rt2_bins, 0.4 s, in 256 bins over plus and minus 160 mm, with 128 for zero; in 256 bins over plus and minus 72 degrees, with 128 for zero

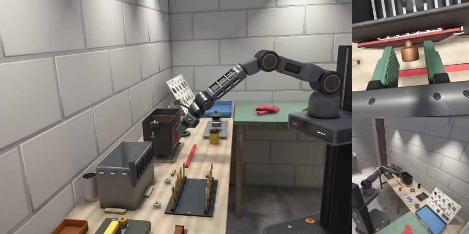R 730 -211 146, 56 -32 -77, -50 -87 0, 38. Base. Camera 1204 1144 594, -31 -92 -26, -94 33 -4

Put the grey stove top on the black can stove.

0 117 117 182 126 127 127 168 128 128 128
